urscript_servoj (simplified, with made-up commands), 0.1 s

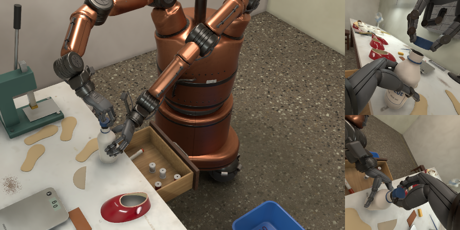R joints 42 63 48 50 -26 65 -76, 603 -330 302, 0 1 -100, 48 88 1, 24, tips 12 20 104, 20 56 106, 5 58 105, -8 36 47. L joints -29 104 9 43 10 -34 43, 607 -335 204, 32 -89 -33, -94 -34 0, 75, tips 13 6 104, 17 -80 107, 3 -83 105, -10 -83 102. Torso joints 54. Camera 1591 -113 1215, -75 0 -67, -2 100 2
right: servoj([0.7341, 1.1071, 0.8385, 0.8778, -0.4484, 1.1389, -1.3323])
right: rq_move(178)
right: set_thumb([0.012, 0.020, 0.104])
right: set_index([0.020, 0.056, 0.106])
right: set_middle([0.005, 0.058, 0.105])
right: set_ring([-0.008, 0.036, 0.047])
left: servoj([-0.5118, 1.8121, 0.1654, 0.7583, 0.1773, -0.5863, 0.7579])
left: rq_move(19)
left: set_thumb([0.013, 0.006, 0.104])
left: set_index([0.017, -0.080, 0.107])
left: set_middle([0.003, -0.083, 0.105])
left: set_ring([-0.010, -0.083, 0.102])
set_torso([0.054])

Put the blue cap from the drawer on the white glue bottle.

right: servoj([0.7338, 1.1075, 0.8385, 0.8769, -0.4484, 1.1393, -1.3324])
right: rq_move(224)
right: set_thumb([0.015, 0.045, 0.096])
right: set_index([0.018, 0.042, 0.101])
right: set_middle([0.005, 0.045, 0.101])
right: set_ring([-0.008, 0.035, 0.048])
left: servoj([-0.5151, 1.8166, 0.1653, 0.7464, 0.1945, -0.5838, 0.7461])
left: rq_move(10)
left: set_thumb([0.013, 0.009, 0.104])
left: set_index([0.017, -0.088, 0.105])
left: set_middle([0.003, -0.077, 0.105])
left: set_ring([-0.010, -0.078, 0.102])
